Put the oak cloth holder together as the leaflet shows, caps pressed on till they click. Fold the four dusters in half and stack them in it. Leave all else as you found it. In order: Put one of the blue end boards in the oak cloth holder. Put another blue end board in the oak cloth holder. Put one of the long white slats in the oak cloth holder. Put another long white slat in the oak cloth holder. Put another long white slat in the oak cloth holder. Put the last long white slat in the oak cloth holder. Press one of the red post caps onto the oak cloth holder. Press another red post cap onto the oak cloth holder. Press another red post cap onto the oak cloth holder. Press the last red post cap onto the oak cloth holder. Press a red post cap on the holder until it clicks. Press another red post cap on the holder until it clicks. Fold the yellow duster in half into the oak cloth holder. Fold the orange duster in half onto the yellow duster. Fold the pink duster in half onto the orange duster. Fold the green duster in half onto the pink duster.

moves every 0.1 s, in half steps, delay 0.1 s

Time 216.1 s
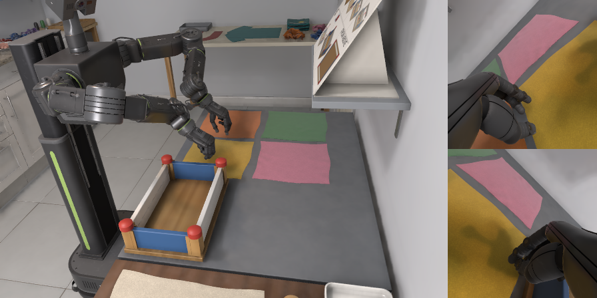C532 R476662505503600500597497476000t514542600i523542605m504535600r492535551l482534546e420585450 L487662550503600499403503524043t510486606i522427608m505434610r491461588l484469570e459596629

Lt502512498i497494498m499491498r500475500l497463500
Lm500497498r500488499l500484495
Lr500494499l500494497
Rt496498500m499504502
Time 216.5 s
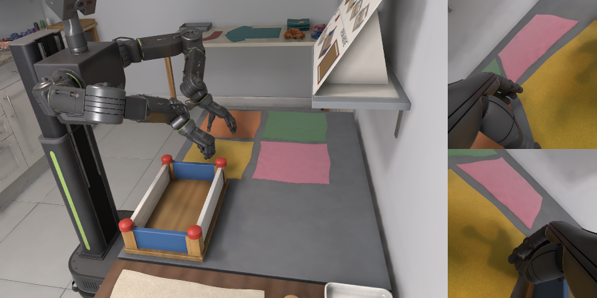C532 R476662505503600500597497476000t514542600i523542605m504535600r492535551l482534546e420585450 L487662550503600499403503524081t512512603i519411604m503410606r489412603l476415588e459596629

Rt496490503i502508502m500508504r500499501
Rt496476505i502524503m499521507r500496512l501497506 Lt501499500i499500500m501500500
Rt494459505i501535502m500540508r498510540l501499526
Rt494454501i497538497m498546503r496540550l498520543
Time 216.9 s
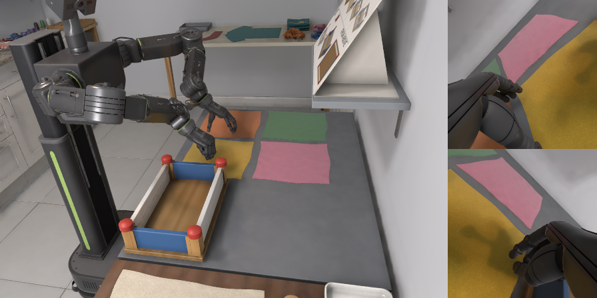C532 R476662505503600500597497476008t512531604i526556608m504547605r492532557l483532549e420585450 L487662550503600499403503524081t512511603i518411604m503410605r489410602l476412586e459596629

Rt500465497i495526496m499533499r496557538l493552535
Rr499549514l491552517
Rt503491498i497507498m500509498r501520501l495538497
Rt502497500i498503499r501509498l500511496
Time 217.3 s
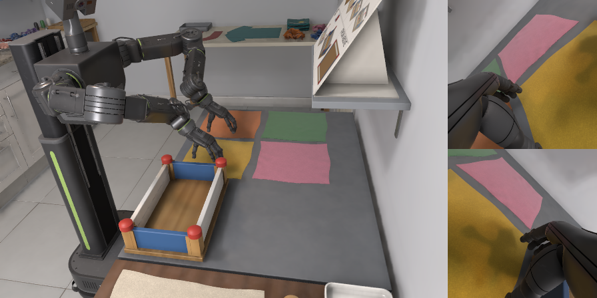C532 R476662505503600500597497476080t509491603i521586605m502585606r488582604l477573592e420585450 L487662550503600499403503524081t513510603i518411604m504410605r489410602l476412586e459596629

Ri498501499l501506497
Rm501501500l501503498
Rt501501500
hold
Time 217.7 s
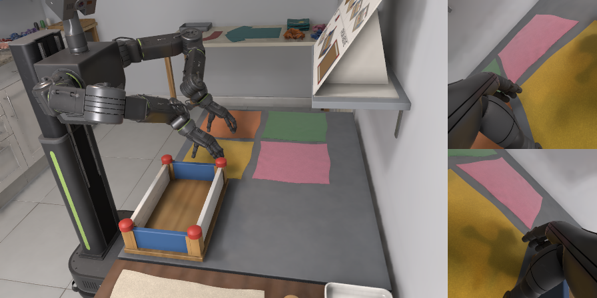C532 R476662505503600500597497476080t511488603i519589604m503590605r489590602l476586587e420585450 L487662550503600499403503524081t513510603i518411604m504410605r489410602l476412586e459596629

Rt501504501i499492501m500496500r500497500l500497501 Lt500491502i500503501m500503500r500503500l500502501
R497502500t501509502i499487502m500491500r500491500l500493503 L498502499t500486502i500508501m500509500r500509500l500506503
R497506500t500513501i499484501m500488500r500488500l500489504 L498506499t500483501i500511501m500512500r500512500l501510505
R497512500t500514501i500487500m500488500r500488500l500491503 L497512500t500487500i500513500m500512500r500512500l500511504
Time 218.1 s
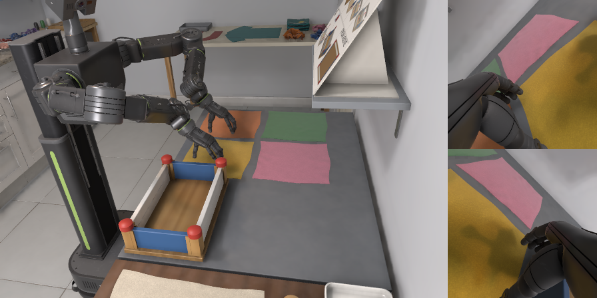C532 R475663505503600500597497476075t513494604i518580605m503584605r489585602l477579590e420585450 L487662550503600499403503524073t513501605i517416605m504415605r489416602l477418589e459596629

R498514499t500512500i500495500m500488500r500488500l500495501 L497516500t500496500i500511500m500512500r500512500l500505502
R500516500500500503500t500505500i500497500m500495500r500495500l499499499 L499518502500500503500t500497500i500505500m500505500r500505500l500504501e503504493
R499518502t500504500m500495500r500495500l499501499 L499518502i500505500m500505500r500505500l500503500
R497518500t500508500i500494500m500499500l499502499 L500518500t500493500i500501500m500499500
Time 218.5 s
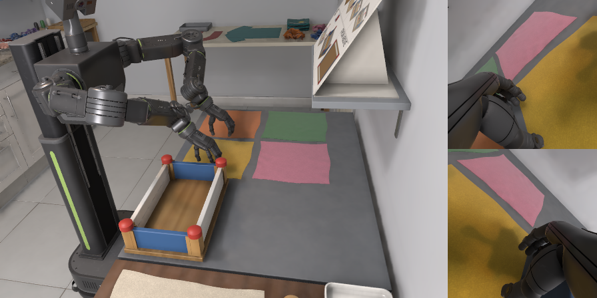C532 R475665505502600500597498476052t513507605i518571605m503572605r489573602l478569593e421587451 L487665550502600500403502524053t513493605i517428605m504427605r489428602l477425592e459597628

R497518500t500501500i500499500m500498500l499505498 L497518500t501484499i500506500m500502500
R497518500t501510499i500495500m500497500l499503498 L497518500t500497500i500502500
R499518502500500503500t500498500i500502500m500499500l499503498 L497518500502500501500t500504500i500501500m500503500
R500514500l500502499 L498516499t499509500
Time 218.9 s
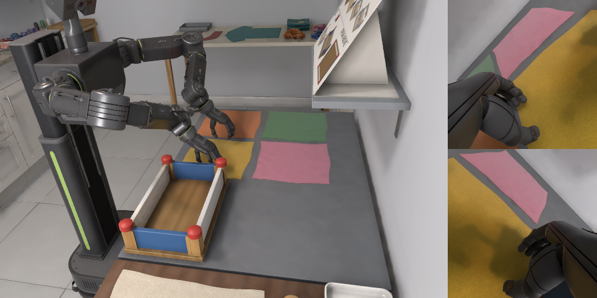C532 R475669505501600500597499476042t513513604i518567605m503570605r489571602l477570593e422589451 L487669550501600500403501524040t513483604i517432605m504429605r490430602l477428592e459599627

R500512500l500503499 L500514500500500503500
R497510500 L499510502i500499500
R497506500 L499506502
L497502500
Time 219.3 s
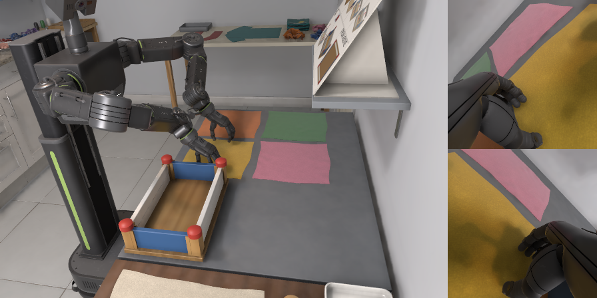C532 R475671505500600500597500476047t512510605i518569605m503570605r489570602l478569593e422591451 L487672550500600500403500524048t513491604i517431605m504430605r490430602l477428592e459600627

hold
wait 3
R499502502 L499500502
R499504502 L499502502
R499506502 L499506502
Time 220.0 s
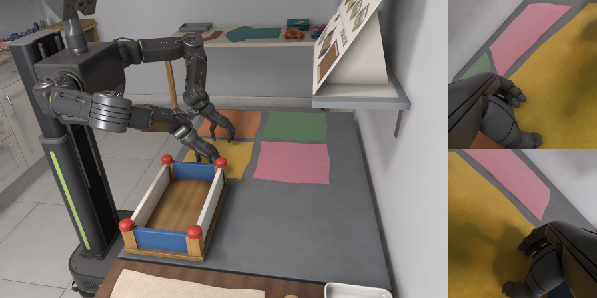C532 R475672505500600500597500476047t512509605i518569605m503570605r489570602l478569593e422591451 L487672550500600500403500524048t512491604i517431605m504430605r490430602l477428592e459601627

R497508500 L499508502
R497508500 L497508500
R497508500 L497508500
R499508502 L499508502
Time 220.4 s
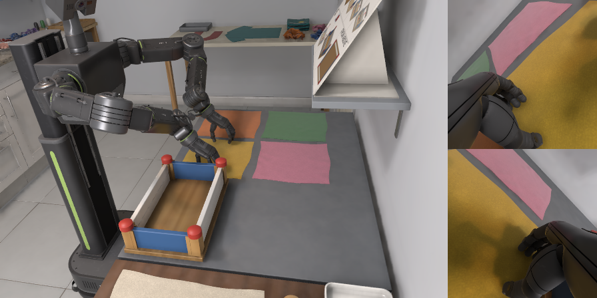C532 R475673505500600500597500476047t512509605i518569605m503570605r489570602l478569593e423592452 L487673550500600500403500524048t512491604i517431605m504430605r490430602l477428592e459601627

R499508502 L499506502
Re505498507 L499504502
R497502500
hold
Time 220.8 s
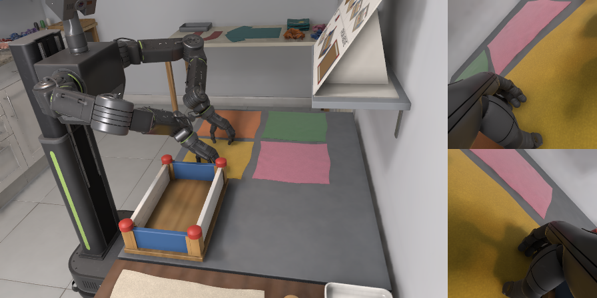C532 R476675506500600500597500476047t512509605i518569605m503570605r489570602l478569593e423593452 L487674550500600500403500524048t512491604i517431605m504430605r490430602l477428592e459602627

Lm499500500
hold
Ri500501500
Rm500500501
Rt500502500i500498500m500497501r500497500 Lt500498500i500502500m500502500r500503500l500502500
Rt501512499i500494500m500497500r500494500l499498499 Lt501487499i500506500m500503500r500506500l500506500
Rt502525495i500487499m500494499r500494500l499497499 Lt502474495i500513498m500507499
Rt503532491i499483497m500490498r500495500l499495498 Lt503467490i500518497m500511498r500505500l500505500
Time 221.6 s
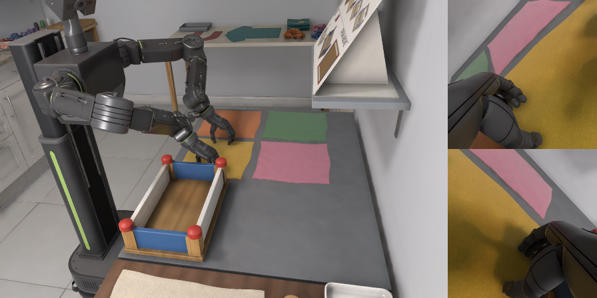C532 R476674505501600500597499476044t513512605i518568605m503569605r489568602l478569593e423592452 L487675550500600500403500524044t513488604i517432605m504431605r490432602l477431592e459602627

Rt501520494i499488497r500494500l499495499 Lt502479493i500513497m500511498r500506500l500506500
R497502500t499483503i500507501m500499501r500501500l500502499 L497500500t498518504i500493501m500499501r500499500l500499500
Rl500503500 Ll500497500
Rm500504502 Li500488502
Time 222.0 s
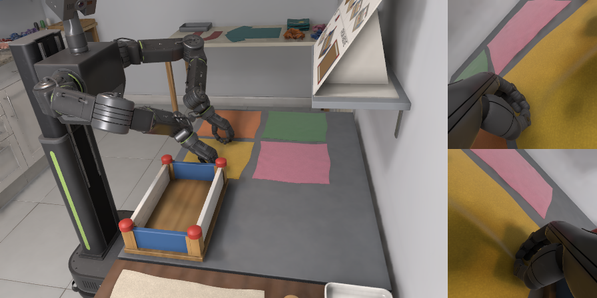C532 R476675505500600500597500476010t514536599i517554603m503562604r489562602l477564592e423592452 L487675550500600500403500524007t515463599i517447603m504441604r490438602l477437592e459602627

Ri501508501m500504502 Li500494501m500496501
R500500500m500504501 L500500500t500505500m500497501
Ri500506500 Lm500497501
Ri500505500m500505501 Lt501504500m500497501
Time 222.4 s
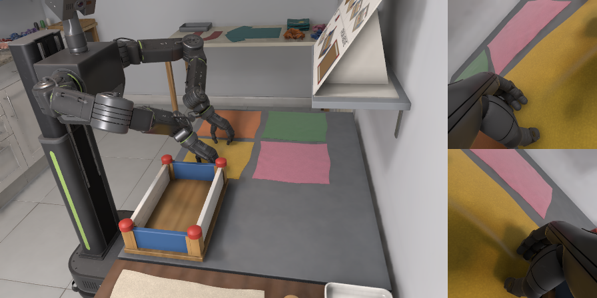C532 R475675506500600500597500476036t513514604i518563605m503563605r489565602l477567592e423592452 L486675550500600500403500524036t512484605i517435605m503436605r489435602l477433592e459602627

Lm500497501
Ri500500501m500505501 Lt501500500m500496501
Ri500499500 Lt500499500
Ri500498500m500505501
R500504500i500499500m500503501r500499500l500499500 L500502500i500501500m500498501r500501500l500501500
Rt500505500i500495500m500496500r500495500l500495500 Lt500495500i500505500m500504500r500505500l500505500
Rm500495500 Lm500505500
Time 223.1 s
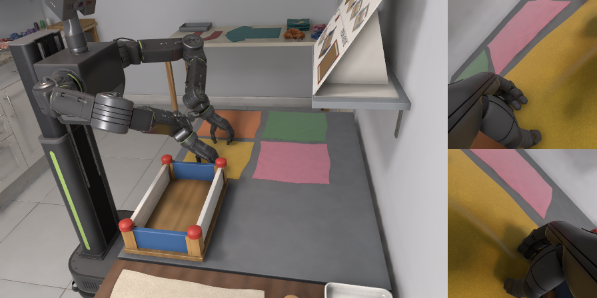C532 R475675506500600500597500476040t513513604i518567605m503565605r489565602l477567592e423592452 L486675550500600500403500524039t513487604i517435605m503436605r489435602l477433592e459602627

Ri500495500m500495500r500495500l500495500 Lt500495500i500505500m500505500r500505500l500505500
Rt500504500i500494500m500495500r500495500l500495500 Lt500495500i500505500m500505500r500505500l500505500
Rm500495500r500495500l500495500 Li500505500m500505500r500505500l500505500
Rt500503501i500494500m500495500r500495500l500495500 Lt500495500i500505500m500505500r500505500l500505500
